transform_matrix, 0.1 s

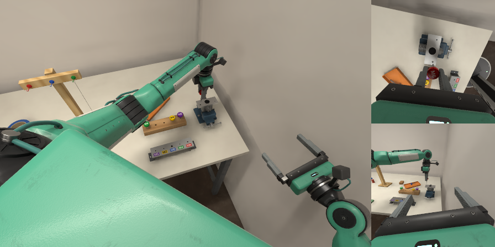R 505 -70 340, 60 78 -16, 79 -57 23, 110. L 717 298 194, 0 0 -100, -67 -74 0, 29. Camera 118 37 853, 50 29 -81, 50 -86 0
right matrix: -0.088 0.792 0.605 0.505 0.259 -0.568 0.781 -0.070 0.962 0.226 -0.155 0.340; gripper: 0.110
left matrix: 0.744 -0.668 0.001 0.717 -0.668 -0.744 -0.004 0.298 0.004 0.002 -1.000 0.194; gripper: 0.029

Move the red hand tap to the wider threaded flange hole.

right matrix: -0.089 0.791 0.605 0.505 0.259 -0.568 0.781 -0.070 0.962 0.226 -0.155 0.340
left matrix: 0.744 -0.668 0.009 0.716 -0.668 -0.744 -0.009 0.299 0.013 0.001 -1.000 0.190; gripper: 0.000
